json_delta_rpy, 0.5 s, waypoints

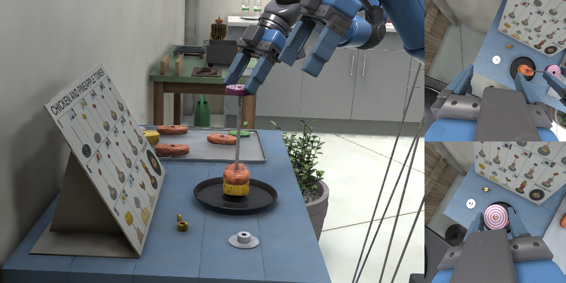R 558 116 258, 51 29 -81, 50 -87 0, 54. L 504 325 339, 46 5 -88, 10 -100 0, 94. Base. Camera 778 1197 474, -14 -94 -30, -99 14 3

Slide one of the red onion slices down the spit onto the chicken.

{"right": {"position": {"x": -0.9, "y": 0.3, "z": -100.8}, "rotation": {"roll": 0.2, "pitch": -0.3, "yaw": 0.0}, "grip": 0.55}, "left": {"position": {"x": 0.0, "y": 0.1, "z": 0.0}}, "base": {"forward": -0.1, "left": 0.0, "turn_left": 0.0}}
